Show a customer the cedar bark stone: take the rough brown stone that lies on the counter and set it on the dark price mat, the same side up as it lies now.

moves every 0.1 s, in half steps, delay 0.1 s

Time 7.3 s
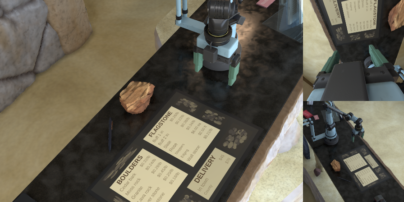C549 R530694436500600500418500557094

hold
R488504505
R473508513
R448516525500498500500
R425524533
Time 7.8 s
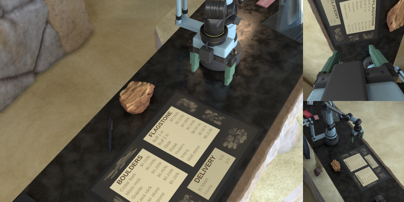C549 R525695438500600500418500557094

R409530541500498500500
R404532545
R402534545500498500500
R400538546
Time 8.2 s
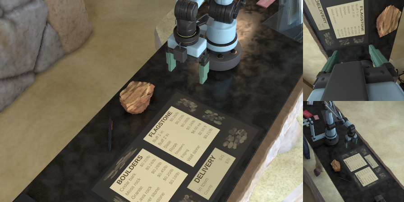C549 R506702447501600499417501556094

R400540546502498502500
R402542545502496502500
R404546543
R405552541500498502500
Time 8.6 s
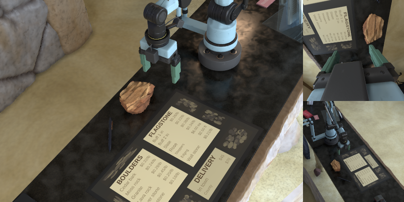C549 R489709455501600500416501554094

R415558536500498502500
R425562533
R446558525500498502500
R469548515
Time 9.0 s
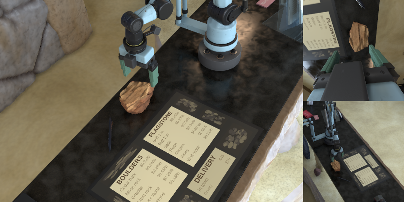C549 R472722462500600499415501553094

R486534505
R496520500
hold
R500502500
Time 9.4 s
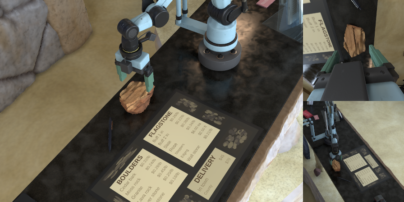C549 R470727463500600500415500553094

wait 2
R500502500
R496510500500496500500
R492520501
R494528501500496500500
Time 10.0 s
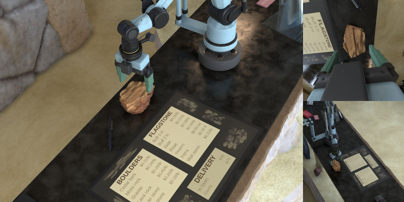C549 R470728463500600500414500551094

R498532500
R500532500
R500534500
R500536500
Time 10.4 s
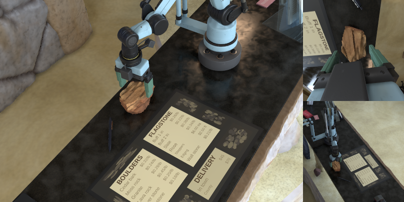C549 R469736463500600500414500550094

R500538500
R500540500
R500538500500500500460
R500528500500500500460
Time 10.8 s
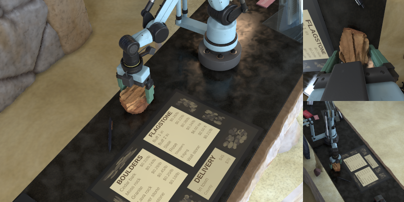C549 R469742463500600500414500550094

R500514500500500500460
hold
R498502500500500500460
R498502500500500500490
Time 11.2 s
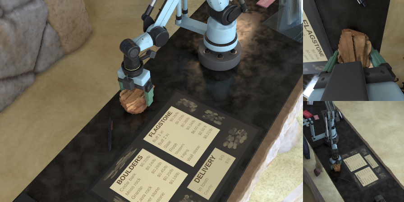C549 R469745463500600500414500550086

R498502500500500500490
R498502500500500500490
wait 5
R498490500
R500474500
R502452496
R505438491
R509432485
